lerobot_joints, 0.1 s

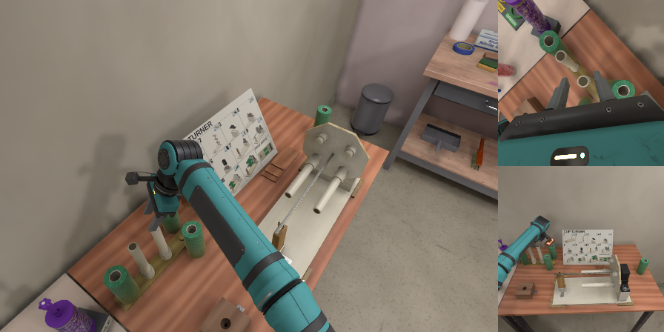R joints 37 15 71 30 87 101, 744 -370 232, 37 34 -86, 67 -74 0, 46. Base. Camera 373 -38 948, 19 -63 -76, -95 -31 2
{"j1.pos": 36.6, "j2.pos": 15.1, "j3.pos": 71.5, "j4.pos": 29.6, "j5.pos": 87.0, "j6.pos": 101.0, "grip.pos": 42, "forward.pos": 0.0, "left.pos": 0.0, "turn_left.pos": 0.0}

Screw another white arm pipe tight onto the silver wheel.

{"j1.pos": 36.6, "j2.pos": 15.1, "j3.pos": 72.2, "j4.pos": 29.7, "j5.pos": 86.4, "j6.pos": 100.7, "grip.pos": 42, "forward.pos": 0.1, "left.pos": -0.1, "turn_left.pos": 0.0}
